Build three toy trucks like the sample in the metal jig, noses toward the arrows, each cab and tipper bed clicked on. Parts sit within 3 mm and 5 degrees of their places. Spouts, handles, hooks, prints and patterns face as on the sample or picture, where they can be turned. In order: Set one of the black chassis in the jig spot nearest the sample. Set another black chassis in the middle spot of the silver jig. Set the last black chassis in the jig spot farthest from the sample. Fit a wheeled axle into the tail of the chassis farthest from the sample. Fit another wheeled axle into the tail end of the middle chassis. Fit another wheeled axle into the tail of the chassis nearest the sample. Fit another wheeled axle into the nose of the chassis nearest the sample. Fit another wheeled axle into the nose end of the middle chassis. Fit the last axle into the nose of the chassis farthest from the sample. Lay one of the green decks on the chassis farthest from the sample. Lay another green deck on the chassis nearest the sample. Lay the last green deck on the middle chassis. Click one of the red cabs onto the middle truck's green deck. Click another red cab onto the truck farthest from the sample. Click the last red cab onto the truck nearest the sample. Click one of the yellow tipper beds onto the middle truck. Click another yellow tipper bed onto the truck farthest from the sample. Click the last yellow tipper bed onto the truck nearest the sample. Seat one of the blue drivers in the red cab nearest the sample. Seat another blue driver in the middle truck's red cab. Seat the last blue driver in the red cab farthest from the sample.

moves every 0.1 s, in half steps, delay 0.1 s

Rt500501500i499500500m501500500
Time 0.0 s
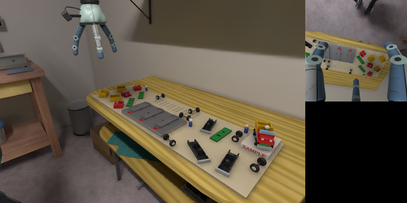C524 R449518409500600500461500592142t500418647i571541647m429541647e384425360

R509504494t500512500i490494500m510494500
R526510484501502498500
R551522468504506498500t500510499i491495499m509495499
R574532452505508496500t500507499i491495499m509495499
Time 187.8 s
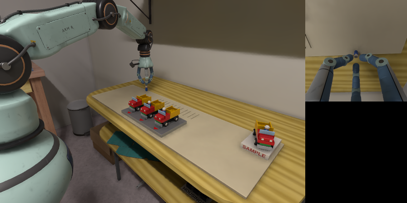C524 R489576496500600500485500599018t500483647i515509646m485508646e453487421

R500524500
R500516500
R500508500
hold
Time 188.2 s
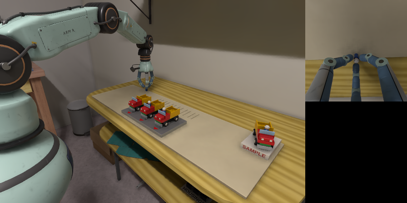C524 R489581496500600500485500599018t500483647i515509646m485508646e453490422

hold
Rt500505500i496498500m504498500
hold
Rt500505500i496498500m504498500
Rt500505500i496498500m504498500
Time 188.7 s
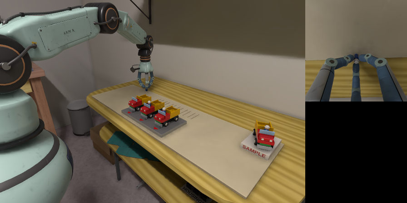C524 R489581496500600500485500599013t500486647i513508646m487507646e453491422

Rt500502499i498499499m502499499
Rt500504498i494496497m506497497
R500496500t500506496i492495495m508495495
R500478497
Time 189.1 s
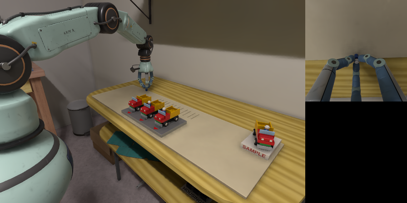C524 R489581496500600500485500599009t500488647i512507647m489507647e453490422

R498454489
R496430465
R494414436
R491418410499498502500
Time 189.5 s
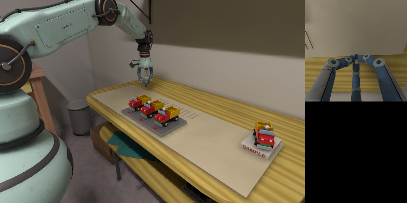C524 R489572493500600500485500599007t500489646i511506646m490506646e452480419

R489438393
R487458382499498502500
R487472375
R487486372497498500500
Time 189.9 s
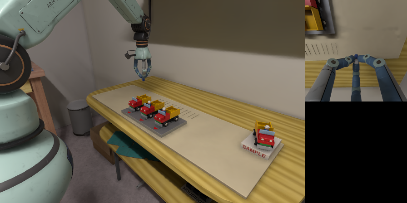C524 R486558471500600501484499599007t500489646i511506646m490506646e450454403

R487494372497498500500
R488502373
R488508377499498502500
R490524401
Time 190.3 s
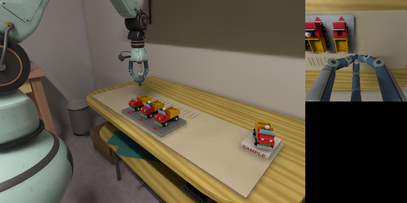C524 R483557443500600501483499599007t500489646i511506646m490506646e446438387

R493536431498498499500
R497534466
R500522490
hold
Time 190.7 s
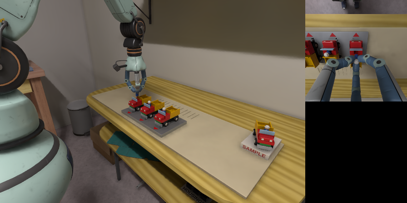C524 R481563428500600501481499598007t500489646i511506646m490506646e446435381

hold
hold
hold
R497508498
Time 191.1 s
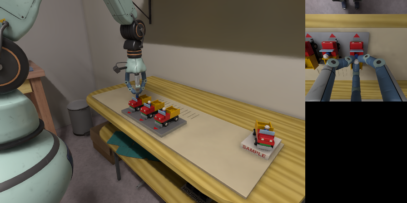C524 R481564427500600500481500598007t500489646i511506646m490506646e447435382

R494516495502500501500
R497514498
R502510501
R502508504
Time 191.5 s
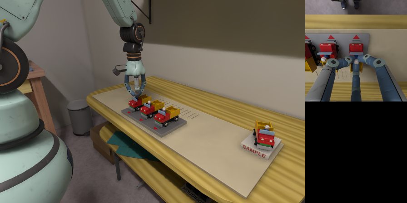C524 R480566427500600501481499598007t500489646i511506646m490506646e447436382

R502508504
hold
R500504500
hold
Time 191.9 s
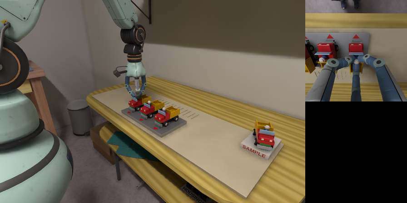C524 R481568427500600501481499598007t500489646i511506646m490506646e448437383

hold
hold
Rt500502499i496498498m504498498
Rt500500501i499500500m501500500
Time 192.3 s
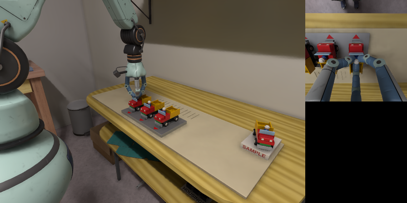C524 R481568427500600501481499598007t500489646i511506646m490506646e448437384

Rt500498500i502501500m498501500
Rt500496500i504502500m496502500
Rt500494499i505503500m495503500
Rt500493500i506503501m494504501
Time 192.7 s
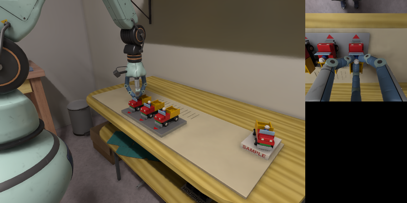C524 R481568427500600501482499598012t500486646i513508646m488507646e448437384

Rt500493500i505503501m494504501
Rt500494501i505502501
Ri504502501m499500500
R498498499t500499500i499499499m503498499
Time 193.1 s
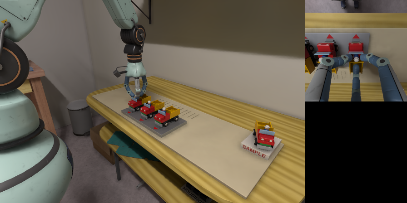C524 R481568428500600501481499598024t500480646i517510646m482510646e448437384

R498492499t500504499i494496498m507496497
R500484500t500506498i491494496m509495496
R500484500i493496497
Rt500503499i496498498
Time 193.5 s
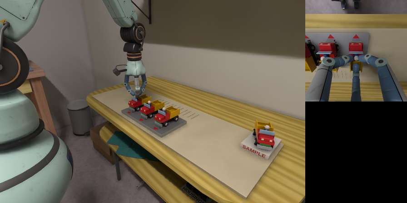C524 R481566427500600501481499598012t500484644i512506644m489506643e447436383

Rt500496502i506504503m494504503
Rm493504504
Rt500496502
R501494498t500494501i507504501m493504501
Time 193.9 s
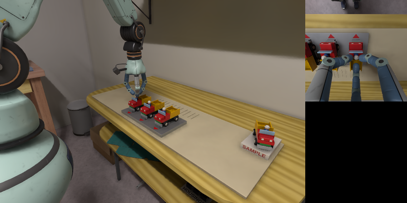C524 R481565427500600501481499598019t500482646i515509646m485508646e447436382

R500488500i505503501
R500488500
R500494500
hold
